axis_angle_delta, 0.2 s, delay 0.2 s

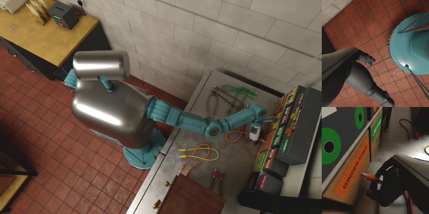R 192 -809 1097, 11 -57 -81, -94 20 -26, 3, tips 19 36 106, 18 62 107, 6 46 62. L 93 230 658, -75 -4 -66, -65 -16 75, 96, tips 15 12 123, 21 -106 124, 4 -106 125. Base. Camera -269 -405 2282, 34 19 -92, 38 -92 -5

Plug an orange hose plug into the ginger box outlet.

right position: 0.0 -0.4 0.9; rotation: -0.89 0.21 0.41 0.1; gripper: 0.0; thumb: 0.1 0.4 -0.1; index: 0.1 -0.4 -0.2; middle: 0.0 0.0 0.0
left position: 0.0 0.0 0.0; middle: 0.0 0.0 0.0
base: 0.0 0.0 0.0
